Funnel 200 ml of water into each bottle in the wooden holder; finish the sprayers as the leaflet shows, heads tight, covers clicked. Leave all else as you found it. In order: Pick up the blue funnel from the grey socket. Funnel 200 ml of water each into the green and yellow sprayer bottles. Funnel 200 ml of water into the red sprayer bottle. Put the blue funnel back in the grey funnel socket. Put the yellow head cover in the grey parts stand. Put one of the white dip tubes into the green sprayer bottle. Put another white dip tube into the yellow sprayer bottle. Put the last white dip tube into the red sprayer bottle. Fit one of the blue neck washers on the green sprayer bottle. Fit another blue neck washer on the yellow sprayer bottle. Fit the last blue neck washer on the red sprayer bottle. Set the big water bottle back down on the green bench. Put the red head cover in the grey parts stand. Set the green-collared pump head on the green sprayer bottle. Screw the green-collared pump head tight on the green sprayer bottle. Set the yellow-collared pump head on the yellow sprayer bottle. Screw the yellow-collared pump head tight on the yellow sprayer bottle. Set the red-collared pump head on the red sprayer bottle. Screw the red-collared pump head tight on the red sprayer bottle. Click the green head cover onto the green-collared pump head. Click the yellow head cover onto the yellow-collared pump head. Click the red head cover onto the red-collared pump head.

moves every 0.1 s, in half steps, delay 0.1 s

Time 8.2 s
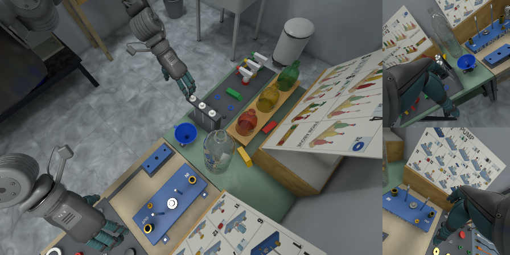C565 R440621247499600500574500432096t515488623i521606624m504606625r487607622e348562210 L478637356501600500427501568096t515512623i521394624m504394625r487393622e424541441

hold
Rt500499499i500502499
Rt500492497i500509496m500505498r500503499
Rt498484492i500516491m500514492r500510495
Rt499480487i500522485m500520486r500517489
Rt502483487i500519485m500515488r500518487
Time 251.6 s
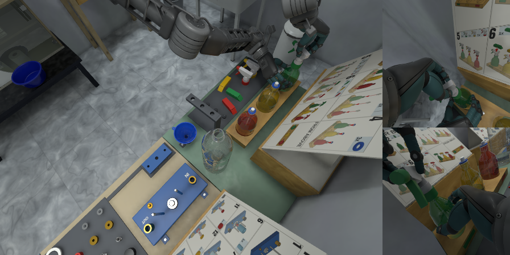C565 R590658376586547481478500402062t516509624i521585625m504587625r487585622e492592365 L591624375500600499405500470014t515469625i523439625m506440625r490459566e583576458

Lt500500499i500502500m500499499
Lt501483495i499506498m499508497r500500499
L500500500500504500500t504467487i498513495m499515493r500500497
L500500500500528500500t506458479i497519492m499520490
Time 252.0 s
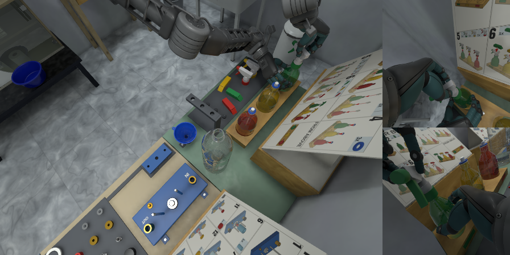C565 R590658376586547481478500402062t516509624i521585625m504587625r487585622e492592365 L591624375500600500405500470012t515467624i524441625m506441625r490459565e583576458

L500500500500552500500t505460479i497519491m499520489r500500497
L500500500500566500500i496520491r500500497
L500500500500570500500m501518490e531486557
L499500498499570503500r500500497e528496560
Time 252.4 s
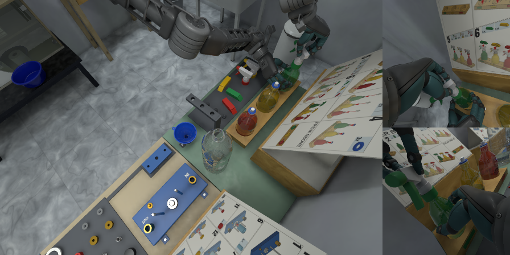C565 R590658376586547480478500402062t516509624i521586625m504587625r487585622e492592365 L591624375500600500400500506009t518466624i524440625m504444624r490459561e588574467

L500500500499566503500
L498500501498552501500t500460479m499517491r500499497
L498500501500536500500
L499500498500526500500
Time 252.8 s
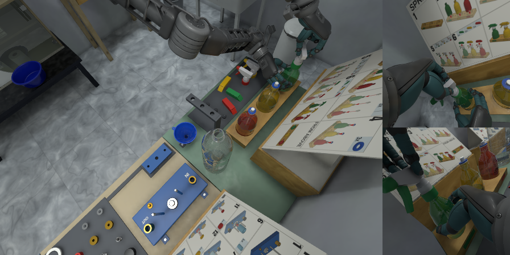C565 R589658376586547480478500402062t516509624i521586625m504587625r487585622e492592365 L591624375500600500411500545009t519466624i524440625m504445624r490459558e592575476

L499500498500522500500i497522490m503516490r500499498
L500500500498522501500
L500500500498526501500t499460479r500499499
L500500500500542500500i490518492
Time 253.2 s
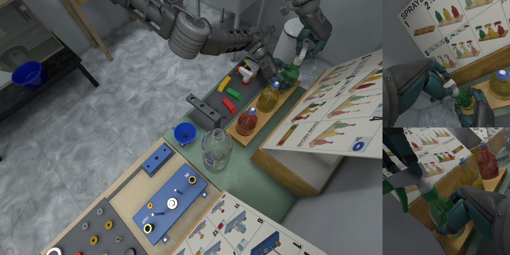C565 R589658376586547480478500402062t517509624i521586625m504587625r487584622e492592365 L591624375500600500419500559009t517468625i531443624m505443624r490458556e593575480

L499500498500558500500
L500500500498568501500
L498500501498570501500e508496538
L500500500498570501500i497521490
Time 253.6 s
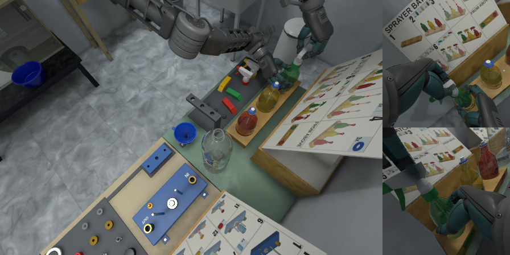C565 R590658376586547480478500402062t516509624i521586625m504587625r487584622e492592365 L590624375500600500450500586010t516466624i523440625m505443624r490457556e595575487

L500500500498570501500
L500500500500570500500t497461479i498524489m500515492
L498500501500566500500
L497500499500552500500t492462479i500526489m500513493
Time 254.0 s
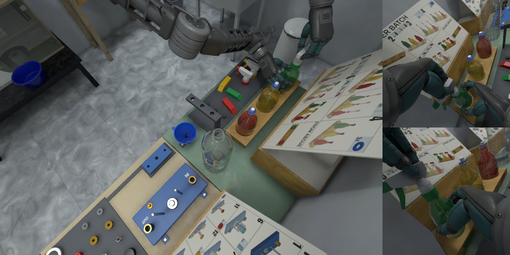C565 R589658376586547480478500403062t517509624i520586625m504587625r487584622e492592365 L591624374500600500495500600007t524465624i517439625m506446624r490457556e595575489

L498500501498536501500
L498500501500528500500t486462479i502522491m498510495
R500500500500500500500t497527496i501486499 L500500500500500500500t483461478m497506497
Li497522491m498502499
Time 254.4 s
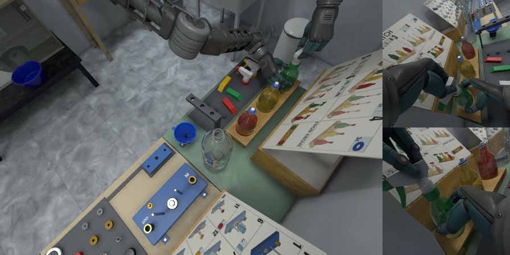C565 R589658376586547480477500403061t518509624i520584625m504586625r487585622e492592366 L590624374500600499519501598006t529465624i523439626m507450622r490457556e595577488

Li497524489m499506496
Rt496526496
hold
Rt495524497i500489500 Lt490464481i498524489
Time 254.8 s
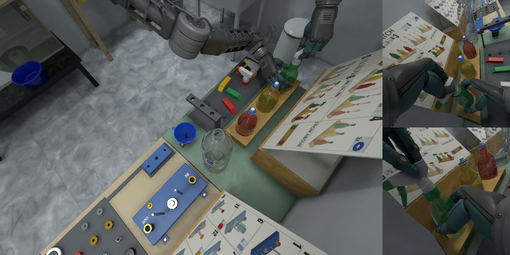C565 R589658376586547479476500403061t518509624i521584625m504586625r487585622e492592366 L590624374500600499513501599007t526464624i522438626m505448623r490457556e595577488

Rt498511499i500495500m500497500r500498500 Lt494484494i500511496m500504498
Rt500499500i500501500m500501500r500501500 L500498500t500501500i500499500m500499500
Rt500497500i500502500m500503500r500503500 L500496500t500503500i500497500m500497500
Rt500496500i500504500m500504500r500504500 Lt499504500i500496500m500495500
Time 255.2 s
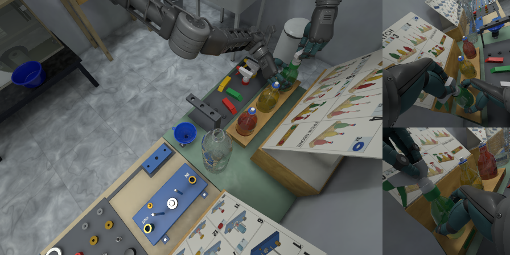C565 R589658376586547479477500403064t518507624i521586625m503587625r487586622e492592365 L590624374500600499513501599009t528466624i522436626m505448623r490457556e595577488

Rt499487500i500512500m500512500r500512500 Lt494513500i500488500m500483502r500501503
Rt498484499i500516500m500516500r500513500 L500498500t490515500i501487499m501483502r500501505
Rt498488499i500512500m501510500r501511500 L500500500500492500500t491510500i501494499r500501505
Rt498496500i500504500 L501500502500480500500t493503500i502501500m501494501r500501506
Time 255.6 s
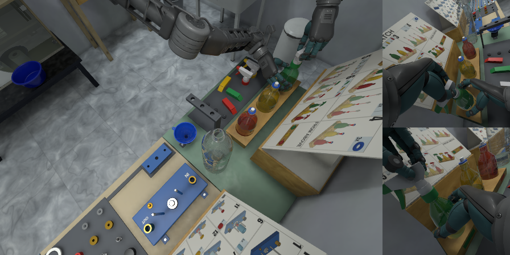C565 R589658376586547480477500403087t517496625i521598626m503598625r487596622e492592365 L590624374500600499514501599032t523476624i522426626m505434624r490458559e595576488

L499502503500472500500t497499500r500501505
Ri500499500m500499500 L499502503500470500500r500501504
L501502502500470500500t499499500i500501500
R500500500 L501500502500472500500
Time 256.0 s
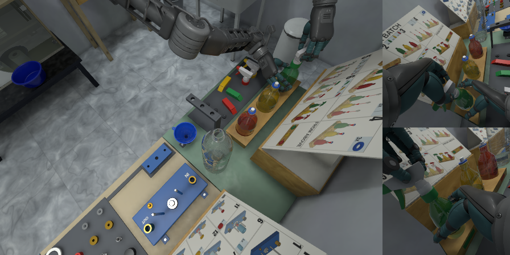C565 R589658376586547480477500403094t515492624i521601626m504602625r488601622e492592365 L590624375500600499494501600037t516479624i524427626m506428625r490460565e595576490

L501498502500470500500
L501494502500466500500e501488497
R492496501500498500500 L498476501502468499500
R481490501 L499452503502476499500
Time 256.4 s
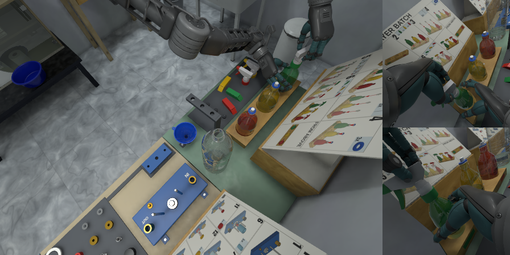C565 R589657376586547480477500403094t515492624i521601625m504602625r488601622e492592365 L590623375500600499472501596036t515479624i524427626m506428625r490460566e595573489

R465482503500498500500 L483454517500502500500
R450474509 L462476541500532500500
R429474511 L442516555500556500500
R412478505499504496500 L433546554500568500500
